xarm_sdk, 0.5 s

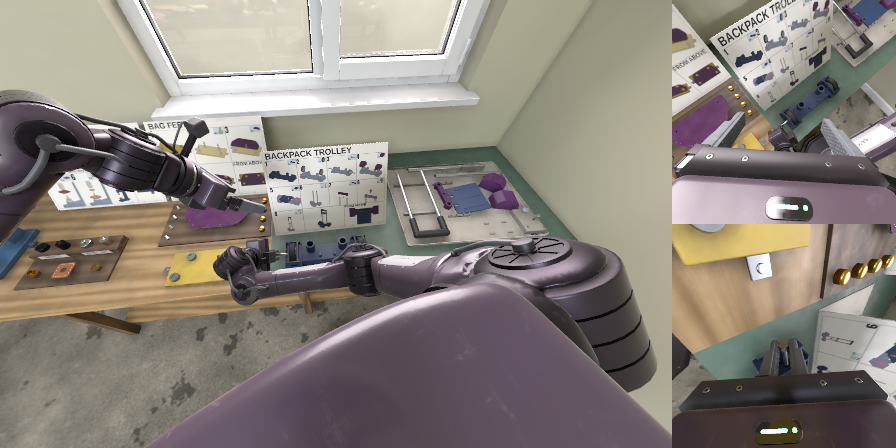R 528 -38 38, 34 -48 -81, 78 -34 53, 13. L 522 -24 340, 22 -52 -82, -92 -39 0, 110. Base. Head -30 54. Camera 120 -35 711, 50 -29 -81, -50 -87 0
right.set_servo_cartesian([527.7, -37.7, 38.5, 147.0, 14.7, 57.0])
right.set_gripper_position(104)
left.set_servo_cartesian([522.3, -24.3, 340.4, 179.9, -34.6, -67.2])
left.set_gripper_position(850)
base.move(0.0, 0.0, 0.0)
head.move(-30.1, 54.1)

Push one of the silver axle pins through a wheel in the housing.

right.set_servo_cartesian([524.3, -43.6, 38.0, 147.0, 14.8, 56.5])
right.set_gripper_position(0)
left.set_servo_cartesian([522.3, -24.4, 340.4, 180.0, -34.5, -67.3])
head.move(-30.0, 54.1)
